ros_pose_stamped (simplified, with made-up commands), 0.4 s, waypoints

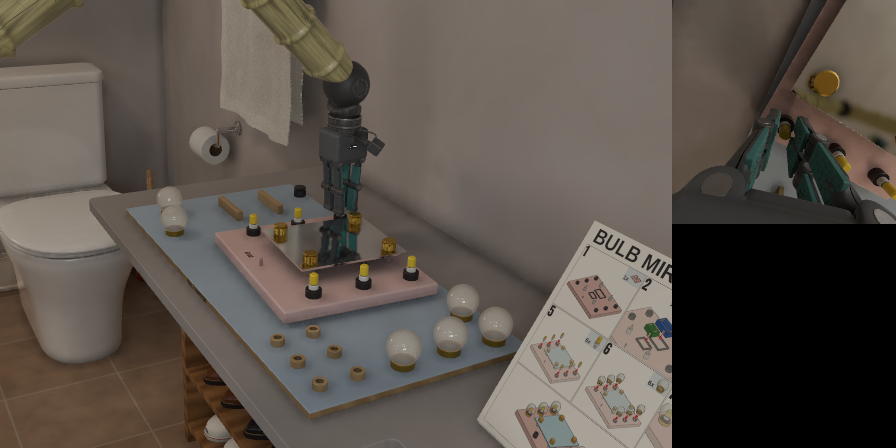R 886 -221 77, 0 0 -100, -100 0 0, 20. Camera -126 -1363 652, 61 70 -38, 76 -65 4
pose: {position: {x: 0.8860, y: -0.2208, z: 0.0771}, orientation: {x: -0.706, y: 0.708, z: 0.002, w: 0.001}}
gripper: {position: 0.0205}

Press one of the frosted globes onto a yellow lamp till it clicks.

pose: {position: {x: 0.8784, y: -0.2129, z: 0.1220}, orientation: {x: -0.719, y: 0.695, z: 0.002, w: 0.001}}
gripper: {position: 0.0652}
